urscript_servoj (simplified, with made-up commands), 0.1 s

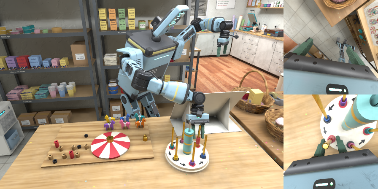R joints -66 146 70 81 -112 72 97, 632 -279 91, 30 -27 -91, -67 -74 0, 35. L joints 8 123 26 102 123 -90 25, 422 418 380, 0 0 -100, 0 -100 0, 110. Torso joints 436. Base. Camera 966 -1044 727, -63 64 -44, 72 69 -2
right: servoj([-1.1589, 2.5554, 1.2221, 1.4103, -1.9537, 1.2504, 1.6950])
right: rq_move(175)
left: servoj([0.1404, 2.1532, 0.4561, 1.7864, 2.1466, -1.5730, 0.4286])
left: rq_move(0)
set_torso([0.436])
set_base([0.000, 0.000, 0.0000])

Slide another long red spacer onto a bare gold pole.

right: servoj([-1.1383, 2.5544, 1.2243, 1.4174, -1.9385, 1.2655, 1.6888])
